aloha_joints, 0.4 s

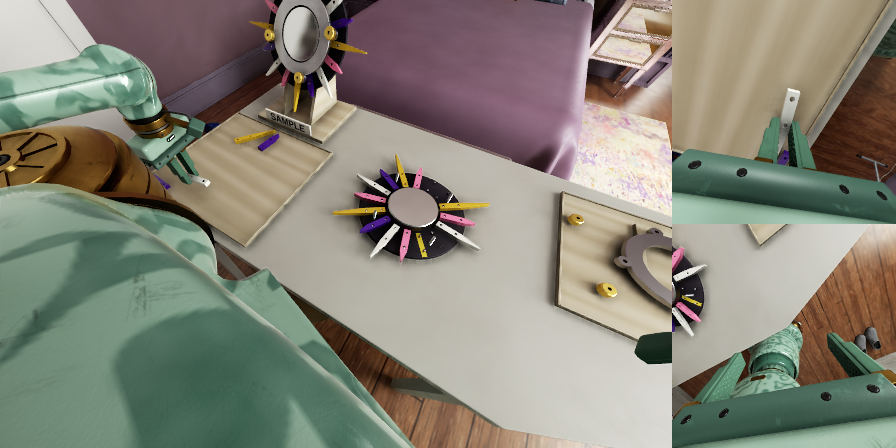R joints 122 43 -73 129 -110 130 -136, 383 -155 256, 0 0 -100, 0 -100 0, 110. L joints 106 133 -99 124 114 -99 138, 205 564 58, -1 1 -100, -90 -44 0, 13. Torso joints 172. Base. Head 48 57. Camera 192 52 454, 36 40 -84, 74 -67 0
[1.851, 2.327, -1.732, 2.164, 1.994, -1.720, 2.402, 0.12, 2.133, 0.746, -1.282, 2.249, -1.927, 2.260, -2.371, 1.00, 0.172, 0.000, 0.000, 0.000, 0.835, 0.996]

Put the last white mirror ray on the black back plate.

[1.819, 2.075, -1.655, 2.274, 2.059, -1.781, 2.436, 0.00, 2.123, 0.747, -1.287, 2.251, -1.931, 2.254, -2.369, 1.00, 0.175, 0.000, 0.000, 0.000, 0.835, 0.996]
